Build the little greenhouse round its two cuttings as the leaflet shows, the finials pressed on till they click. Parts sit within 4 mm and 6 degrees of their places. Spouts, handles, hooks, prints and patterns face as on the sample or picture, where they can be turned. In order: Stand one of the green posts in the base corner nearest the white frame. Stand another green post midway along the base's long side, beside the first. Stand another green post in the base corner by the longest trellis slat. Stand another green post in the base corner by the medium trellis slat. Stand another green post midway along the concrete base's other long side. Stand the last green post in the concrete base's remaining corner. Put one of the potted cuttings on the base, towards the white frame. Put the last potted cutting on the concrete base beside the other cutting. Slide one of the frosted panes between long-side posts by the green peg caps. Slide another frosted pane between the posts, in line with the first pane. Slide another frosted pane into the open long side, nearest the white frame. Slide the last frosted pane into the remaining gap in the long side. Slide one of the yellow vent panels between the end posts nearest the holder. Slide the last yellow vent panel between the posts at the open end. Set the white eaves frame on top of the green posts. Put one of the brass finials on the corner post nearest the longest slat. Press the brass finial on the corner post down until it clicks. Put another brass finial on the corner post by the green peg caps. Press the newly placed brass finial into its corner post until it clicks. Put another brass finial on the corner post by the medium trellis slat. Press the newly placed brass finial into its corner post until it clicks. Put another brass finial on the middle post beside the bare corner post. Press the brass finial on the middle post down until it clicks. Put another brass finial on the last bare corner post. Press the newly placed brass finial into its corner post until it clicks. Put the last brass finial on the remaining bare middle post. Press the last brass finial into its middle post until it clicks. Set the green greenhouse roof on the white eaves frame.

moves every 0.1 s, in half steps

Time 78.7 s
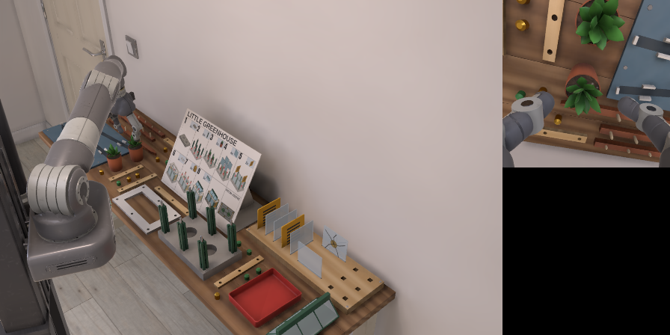C535 R373770706504600509421498562069t500453676i530624657m500545678r470624657e385677605

R518518516505492495500
R507514507502496498500
hold
hold
hold
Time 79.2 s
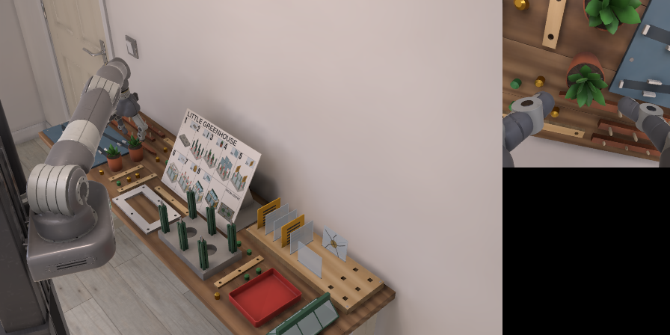C535 R376773708505599510419498558069t500453676i530624657m500545678r470624657e385680606

hold
hold
R500520500
R500540498502500500500
R498552498
